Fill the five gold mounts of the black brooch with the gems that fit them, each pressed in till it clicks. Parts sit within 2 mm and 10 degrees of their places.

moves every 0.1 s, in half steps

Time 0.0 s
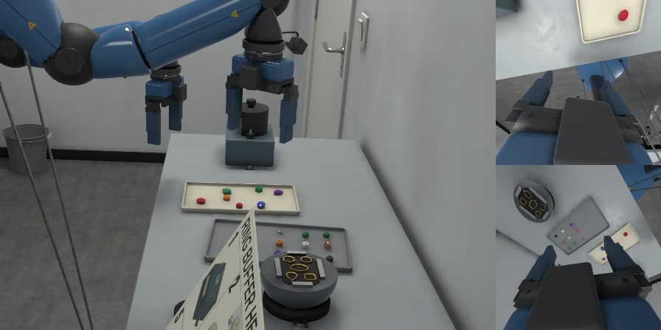C522 R512595523501600500416501555094e436562512 L462629606500600500466500406094e383580604

hold
B501500503
B503500512
R500500500 L500500500 B505501525
B507501536
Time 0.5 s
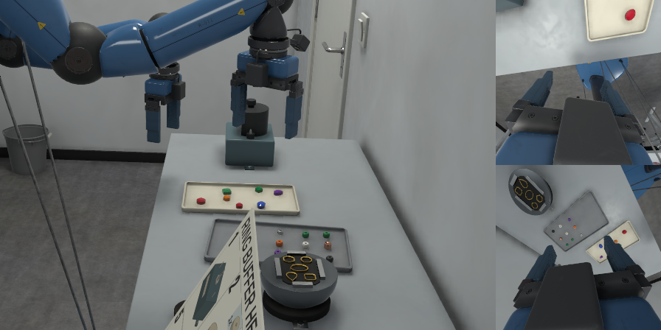C522 R515595529501600500413501550094e439562514 L461629610500600500471500404094e382580604

B510501546
B512501556
B514502564
B515502569
B516502573
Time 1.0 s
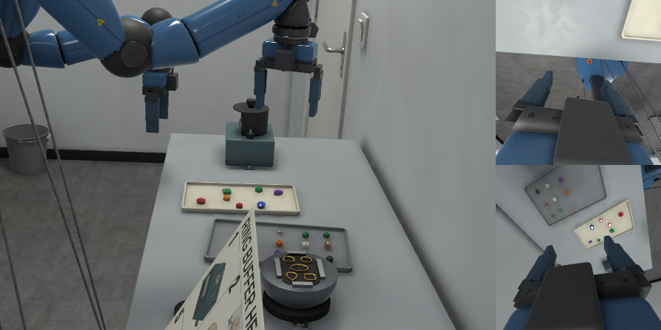C522 R526595562501600501404501529094e455562528 L455629628500600500494500400094e380580603

B516502575
B516503576
B515503573
B514502568
B513501562
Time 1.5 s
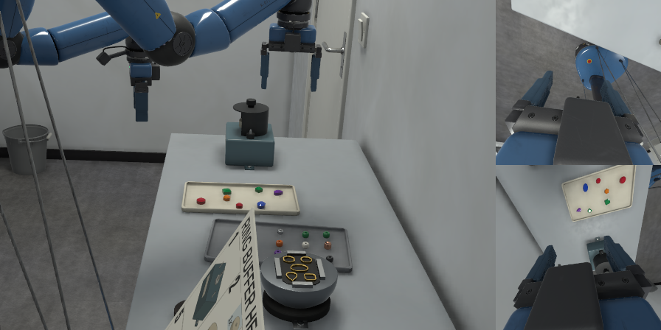C522 R529596602501600500400501501094e469562550 L442629646500600500521500402094e376580602

B512501554
B510501545
B507501534
B504501522
B502500510
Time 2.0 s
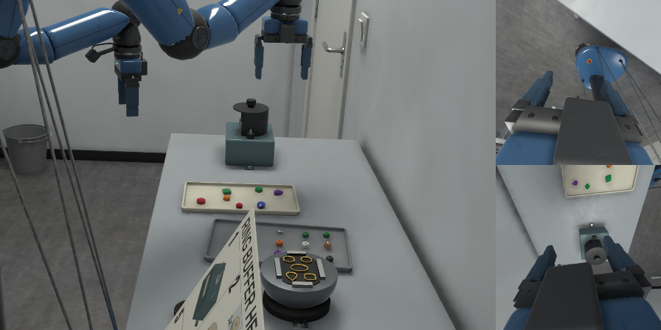C522 R526596622500600501401501488094e475562564 L434629653500600500534500406094e375580600

hold
hold
hold
hold
hold
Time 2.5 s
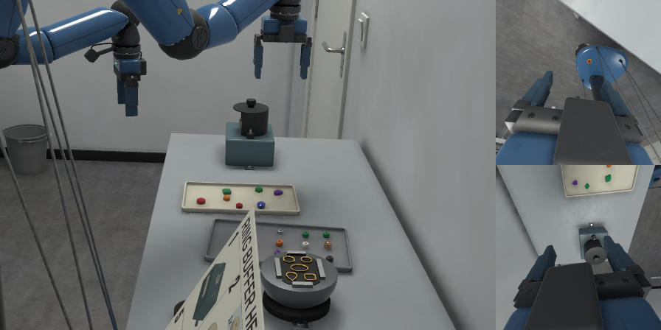C522 R526595621501600501401501488094e475562564 L434629653500600500534500406094e375580600

hold
hold
hold
hold
R497510493502498494460
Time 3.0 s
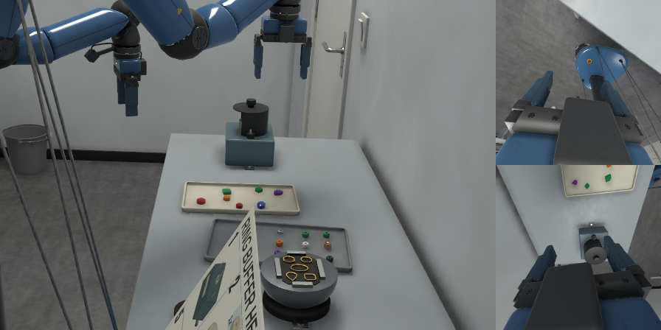C522 R526596621501600501401501487094e475562564 L434629653500600500534500406094e375580600

R493524488502494489460
R489540481501490484460
R481554471502486479500
R469568456497478479460
R461574443489472483460
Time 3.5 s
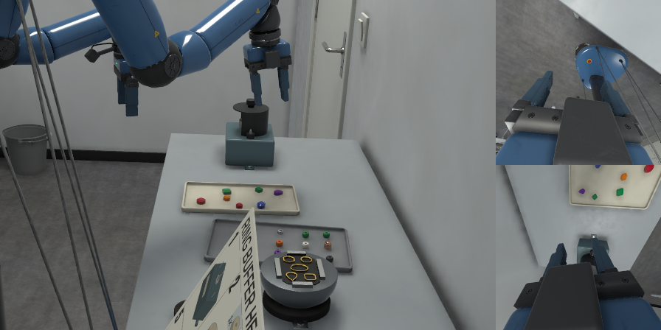C522 R520610613517598502405517473044e463573554 L434629653500600500534500406094e375580600

R457576435479464488473
R459576432469458492500
R462576431466460494500
R462576434465466491500
R459576435466470490500
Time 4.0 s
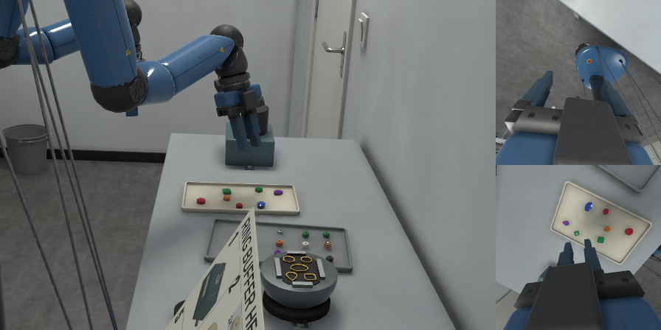C522 R509632594529594481423511437024e449582540 L434629653500600500534500406094e375580600

R457572435469474492500
R463560444474480492500
R470546454480484494500
R480534468485490497500
R489526481491494499500
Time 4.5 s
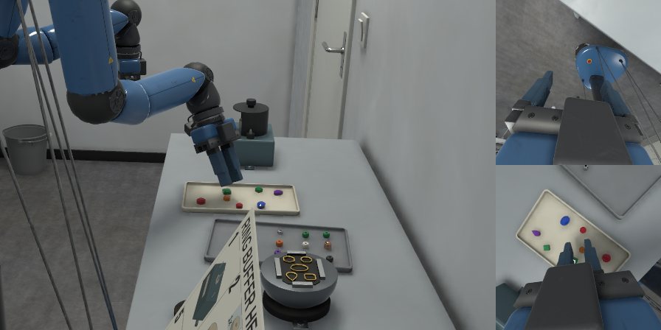C522 R501645581538587468434501425024e441584531 L434629653500600500534500406094e375580600

R494518491
R497510498
hold
R500502500
hold
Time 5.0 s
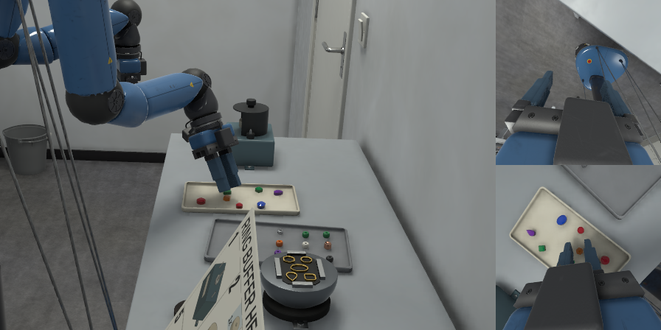C522 R501648581538587468435500424024e440584530 L434629653500600500534500406094e375580600

hold
hold
R501512503502502504500
R501522503507502507500
R502522501
R500516500501500503500
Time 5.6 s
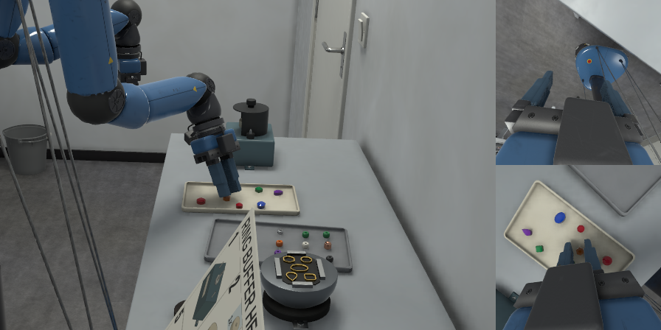C522 R501651581535589470434500425024e441584531 L434629653500600500534500406094e375580600

R500508500
R500504500
hold
hold
R500498500500500500476
hold
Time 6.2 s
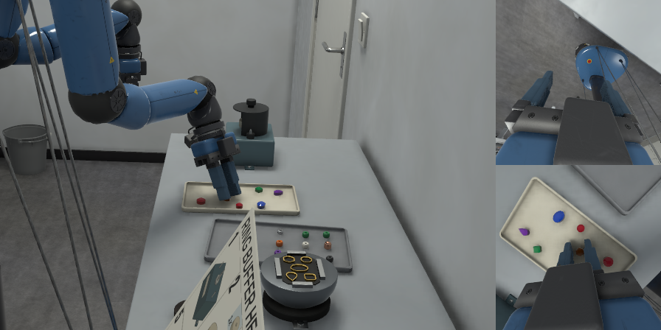C522 R501653581534589470434500425024e441584531 L434629653500600500534500406094e375580600

hold
hold
hold
hold
R498498499
R499488497
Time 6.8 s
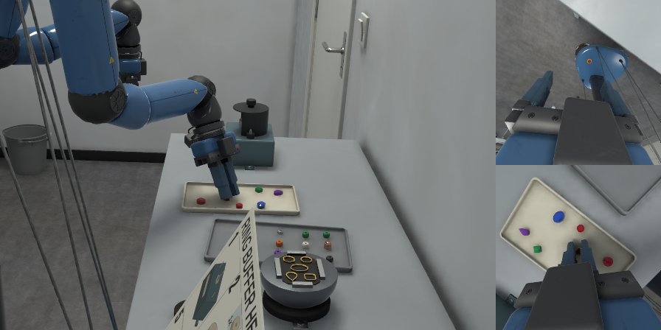C522 R501652581534589470434500425013e441584531 L434629653500600500534500406094e375580600

R502474494500496500500
R506458480500490500500
R513450463500486500500
R520450441500478500500
R525454426500470500500
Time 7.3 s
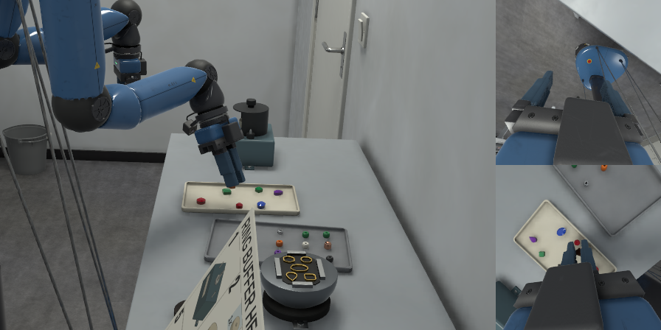C522 R504640571538589476446500416013e437585522 L434629653500600500534500406094e375580600

R527460419498466499500
R528468418498464499500
R526476417499464497500
R526480417499466497500
R528484418498466499500
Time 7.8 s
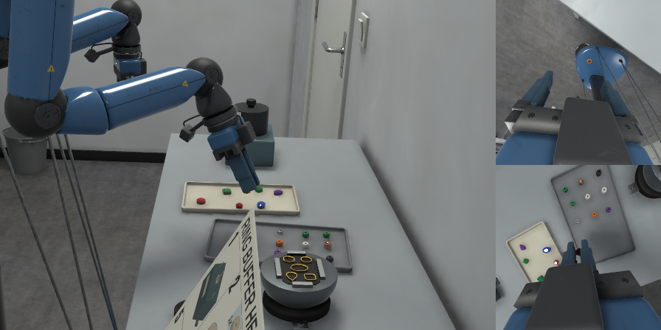C522 R512633548544589490477500403013e422584509 L434629653500600500534500406094e375580600

R527486419498466499500
R525488418498466499500
R526490417500464500500
R526492417500464500500
R525496418498466499500
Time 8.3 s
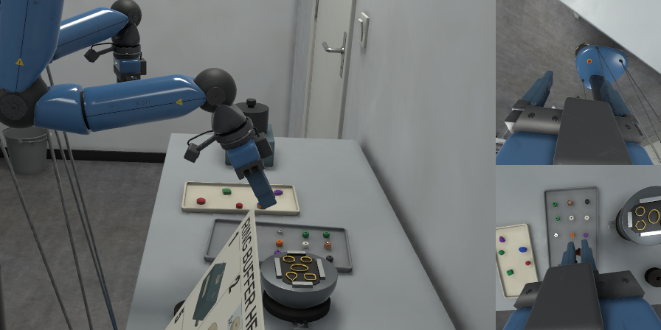C522 R519630526545589505511501401013e413583517 L434629653500600500534500406094e375580600

R527498419498466499500
R527498419498466499500
R525500418497466501500
R524502420499466502500
R519504431499470502500
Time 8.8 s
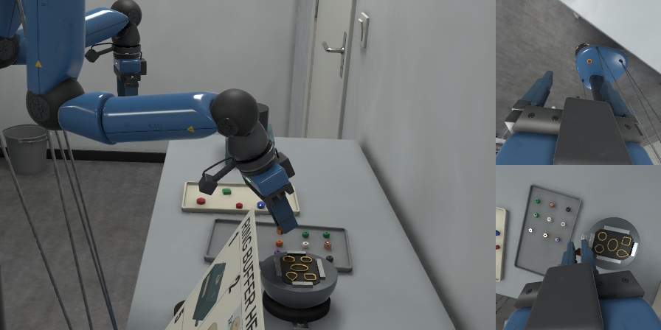C522 R526630504541589519542500409013e426585522 L434629653500600500534500406094e375580600

R515506445498476499500
R511510462498484499500
R508510474500490500500
R503508488499494502500
R501506498
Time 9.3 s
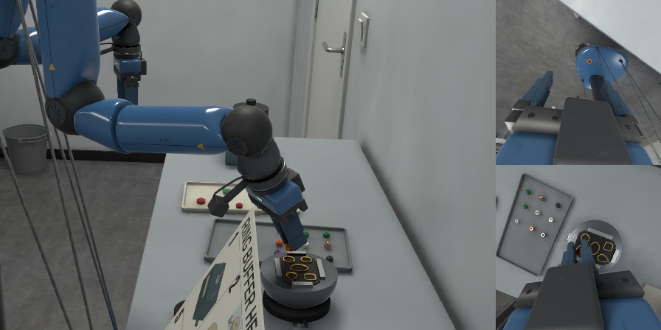C522 R529633496539589524552500415013e435585519 L434629653500600500534500406094e375580600

R499506502
hold
hold
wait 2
R499512497
R499522497
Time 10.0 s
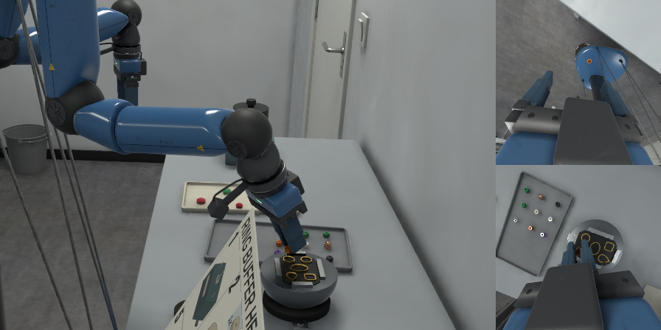C522 R528634496538589524552500415013e435585519 L434629653500600500534500406094e375580600

R501518498
R500512500
R500514500
R498520499
R498526499
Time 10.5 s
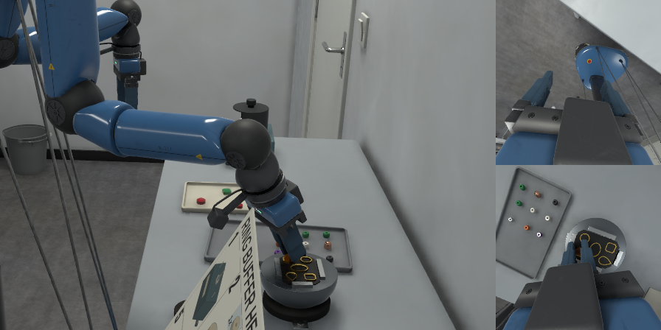C522 R528638495539589524552499415013e435585519 L434629653500600500534500406094e375580600

R500530500
R500530500
R500528500
R500518500
R498508499
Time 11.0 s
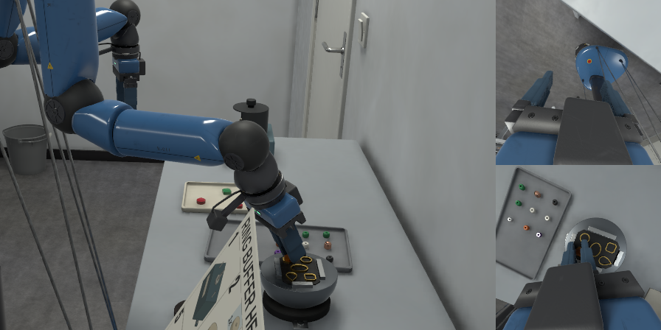C522 R528638495540589523552499415013e435585519 L433629653500600500534500406094e375580600

R500502500
R500498500499502502510
R498498499500502500506
R497498501500500500500
hold
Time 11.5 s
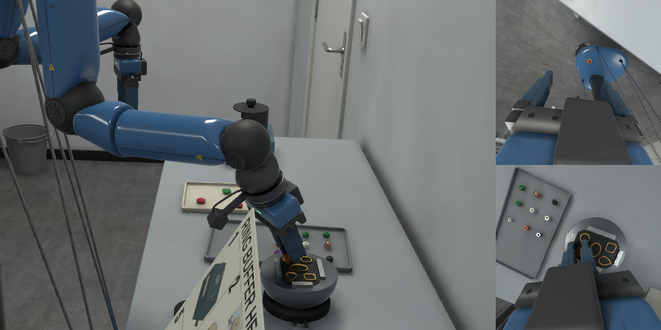C522 R528638495539589523552500414017e435585519 L434629653500600500534500406094e375580600

R500498500
hold
hold
hold
R499486504
R498474511500496500507
